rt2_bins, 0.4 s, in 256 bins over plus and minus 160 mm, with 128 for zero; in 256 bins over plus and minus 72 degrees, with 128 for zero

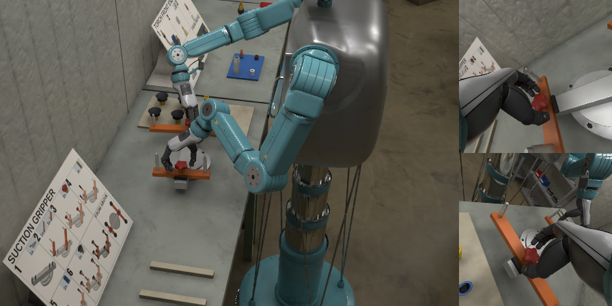R 427 -131 943, 0 0 -100, -46 89 0, 50, tips 15 15 124, 24 79 125, 7 79 125. L 406 97 942, 1 -1 -100, -92 -40 0, 50, tips 15 -15 124, 24 -79 125, 6 -79 125. Base. Camera 20 1511 2167, 13 -77 -63, -99 -17 1

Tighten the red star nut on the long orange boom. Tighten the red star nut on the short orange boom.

0 128 128 128 128 128 128 130 128 130 128 128 126 128 128 126 128 128 128 128 128 128 128 132 128 125 128 128 131 128 128 131 128 128 128 128
